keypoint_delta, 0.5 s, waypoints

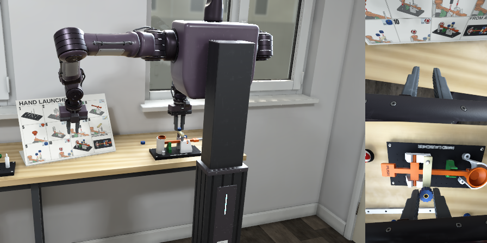R 11 581 1751, 1 100 0, -89 0 -46, 23. L -450 537 1512, -15 93 34, 91 0 41, 23. Base. Camera 709, 1 30 95, 100 -5 0

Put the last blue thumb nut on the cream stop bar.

R500500500495500496505500504 L500500500 B500500500
